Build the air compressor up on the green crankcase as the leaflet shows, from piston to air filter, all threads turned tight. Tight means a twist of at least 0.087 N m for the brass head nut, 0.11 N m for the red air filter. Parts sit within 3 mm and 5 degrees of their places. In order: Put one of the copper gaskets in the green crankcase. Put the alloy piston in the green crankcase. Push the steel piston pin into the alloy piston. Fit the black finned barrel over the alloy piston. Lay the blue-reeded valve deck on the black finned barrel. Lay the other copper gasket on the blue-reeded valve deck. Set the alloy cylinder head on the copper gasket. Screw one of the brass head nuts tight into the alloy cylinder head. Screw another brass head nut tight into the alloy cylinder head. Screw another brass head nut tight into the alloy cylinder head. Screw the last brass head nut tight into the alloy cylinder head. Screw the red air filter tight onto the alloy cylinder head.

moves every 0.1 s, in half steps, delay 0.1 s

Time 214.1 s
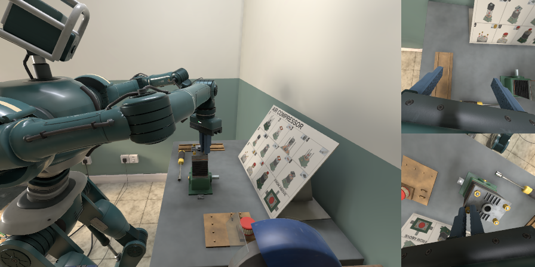C522 R502582410500600500434500575009e475528339 L503573476550586493486500401099e417540526

R500500500500592500504
R500500500500614500500
R500500500500618500500e497482503
R500500500500618500500
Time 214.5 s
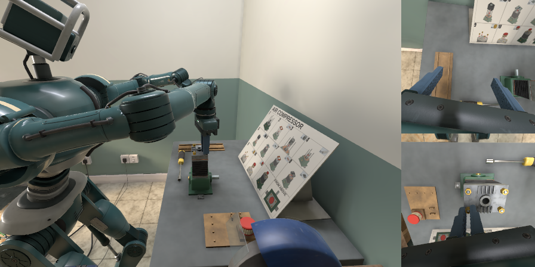C522 R502582410500600500494500600009e474526339 L503573476550586493486500401099e417540526

R500500500499618502500
R500500500499618502500
R500500500500618500500
R500500500498618499500
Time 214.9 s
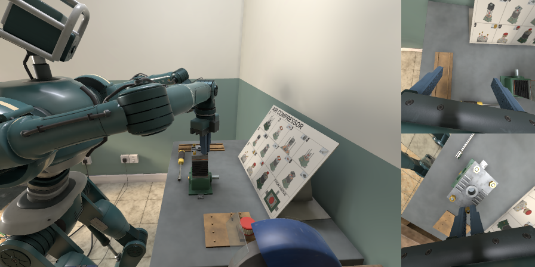C522 R502582410500600500565500576009e474524340 L503573476550586493486500401099e417540526

R500500500498618499500e494480504
R500500500500618500500
R500500500500618500500
R500500500500618500500
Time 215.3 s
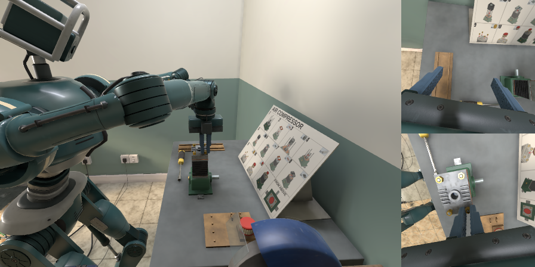C522 R502582409500600500599500489009e473520340 L503573476550586493486500401099e417540526

R500500500500620500500
R500500500499618502500e492476510
R500500500497618501500
R500500500498618499500
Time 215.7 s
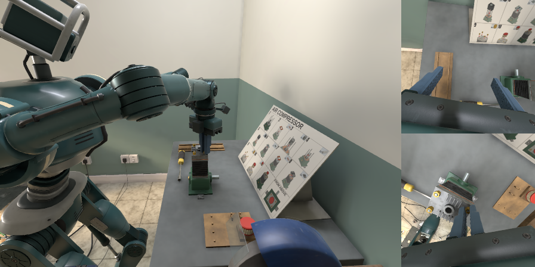C522 R502582410500600500555501417009e471515342 L503573476550586493486500401099e418541526

R500500500498618499500
R500500500500618500500
R500498500500618500500
R500498500500618500500
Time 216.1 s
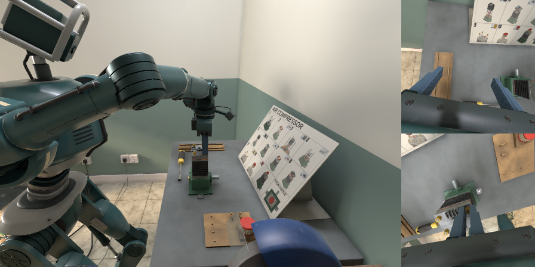C522 R502582410500600500482500402009e470512343 L503573476550586493486500401099e418541526

R500498500499618502500
R500498500499618502500e486474520
R500498500498610499500
R500498500498572499500
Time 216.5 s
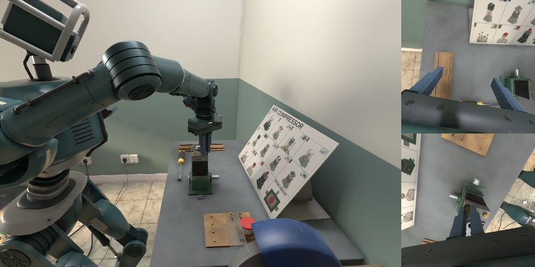C522 R502582410500600501413500450009e467507346 L503573476550586493486500401099e418541526

hold
hold
hold
R500498500500500500500
R500498500500500500510
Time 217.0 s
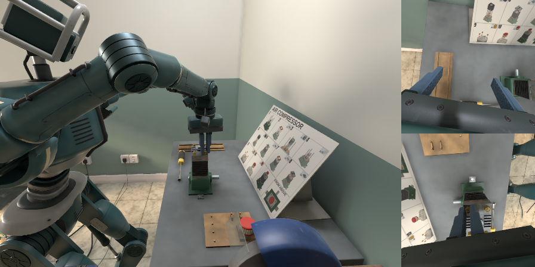C522 R502582410500600500402500480009e466505347 L503573476550586493486500401099e418541526

R500498500500500500508
hold
hold
R500500500500492500500
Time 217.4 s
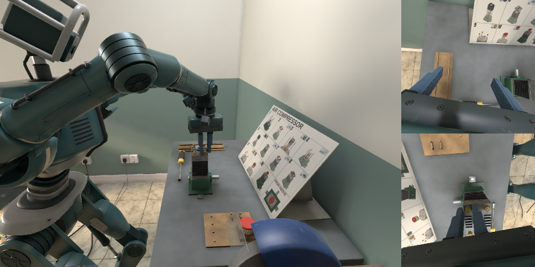C522 R502582410500600500402500480017e466505347 L503573476550586493486500401099e418541526

R500500500500452500500
R500498500500408500500
R501498498500388500500
R500500500500382500500
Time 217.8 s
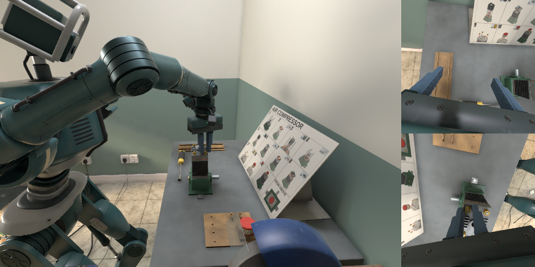C522 R502582410500600500415500448017e467507346 L503573476550586493486500401099e418541526

R500500500500380500500
R500500500502382501500
R500500500502384501500
R500500500501382498500
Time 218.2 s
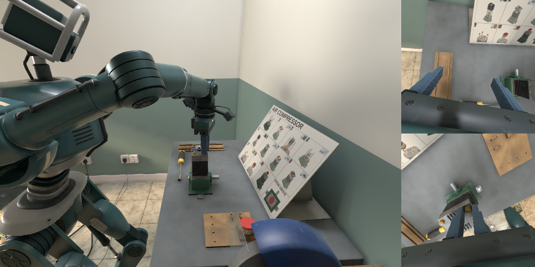C522 R502582410500600500496500400017e471514342 L503573476550586493486500401099e418541526

R500500500501382498500e507514494
R500502500500382500500
R500500500500382500500
R500500500500382500500
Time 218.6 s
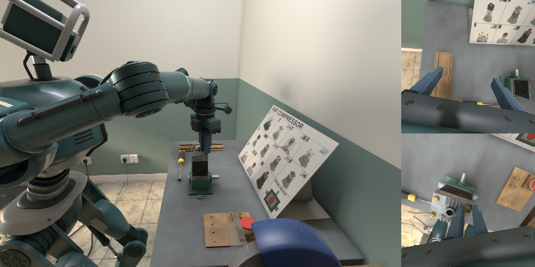C522 R502582410500600500574500433017e472518341 L503573476550586493486500401099e417540526

R500500500500382500500
R500500500502384501500
R500500500502384501500e503512497
R500502500500380500500
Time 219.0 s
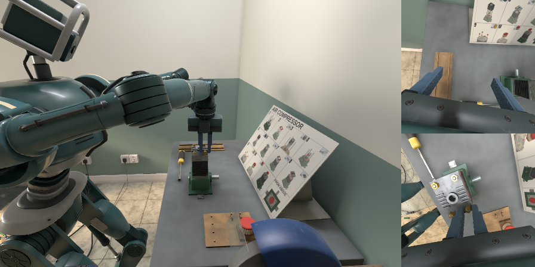C522 R502582410500600500600500502017e473521340 L503573476550586493486500401099e417540526

R500500500501382498500
R500500500500382500500
R500500500500382500500
R500502500500382500500
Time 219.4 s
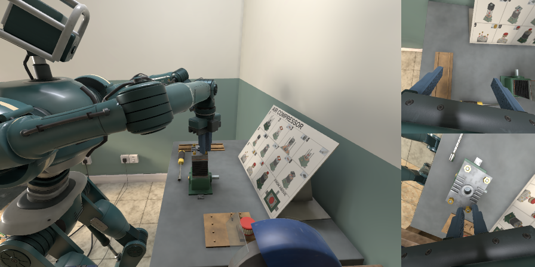C522 R502582410500600500562500578017e474524339 L503573476550586493486500401099e418541526

R502500501500382500500
R500500500500382500500e502506501
R500500500500382500500
R500502500500390500489
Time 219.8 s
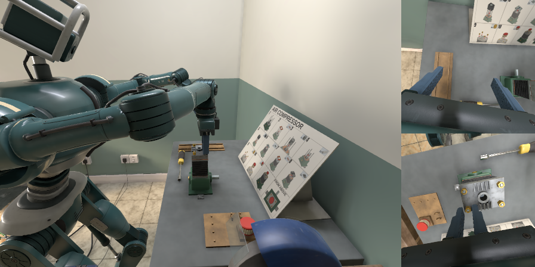C522 R502582410500600500469500595017e474527339 L503573476550586493486500401099e418540526

R500502500500432500500
R500502500500474500500
hold
R500500500500508500500
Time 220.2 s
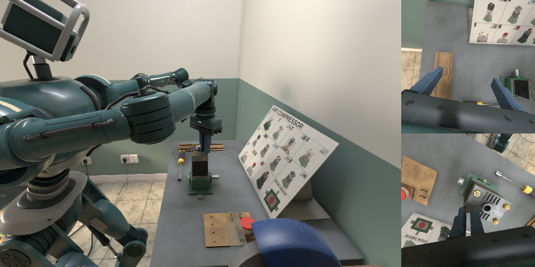C522 R502582410500600500433500575009e475528339 L503573476550586493486500401099e417540526

R500500500500550500500
R500500500500592500500
R500500500500614500500
R500500500500618500500e497482503
